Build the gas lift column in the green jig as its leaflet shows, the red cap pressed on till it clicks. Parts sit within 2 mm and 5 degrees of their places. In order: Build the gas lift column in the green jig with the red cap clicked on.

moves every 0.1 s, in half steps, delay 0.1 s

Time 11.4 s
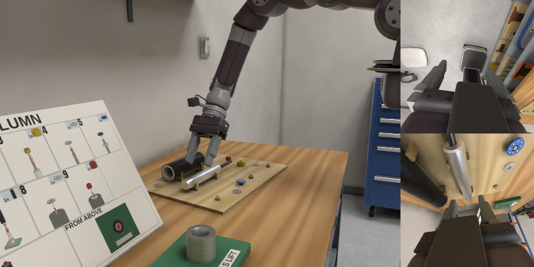C513 R497572472467582453582500443051e544467476 L644534316500600500410500544094e665419348

R502540502
R504530500
R504518500
R502508500
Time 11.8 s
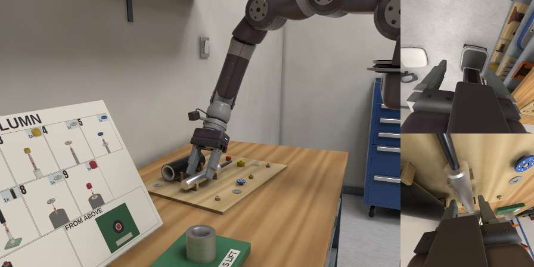C513 R497581472467582454581500442051e543474476 L644534316500600500410500544094e665419348

hold
hold
R502498500500500500460
R502500500500500500460
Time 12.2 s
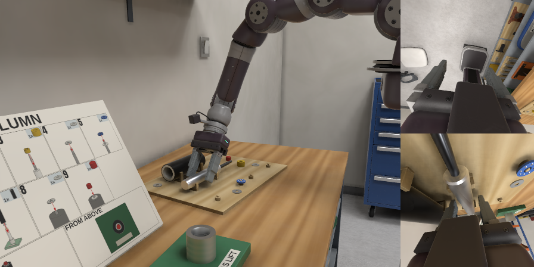C513 R497582472467582454581500442051e543476477 L644534316500600500410500544094e665419348

R500498500500500500460
R500498500500500500490
R500498500500500500490
R502498498500500500490
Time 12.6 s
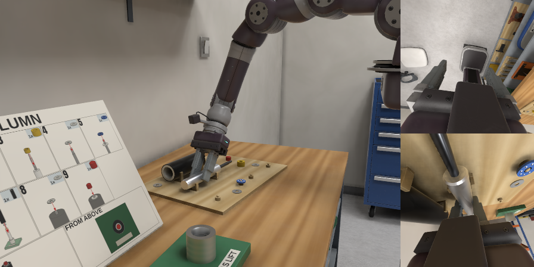C513 R497583472467582454581500442027e543476477 L644534316500600500410500544094e665419348

hold
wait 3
R502482500
R502460500
R502434498502498502500
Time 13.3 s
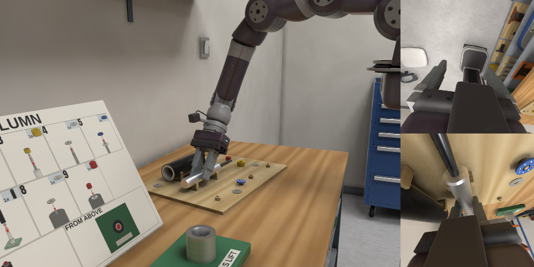C513 R497581472467582454581500442027e543475476 L644534316500600500410500544094e665419348

R504420496504494500500
R507434487512486497500
R508458479521480494500
R507478475525474491500
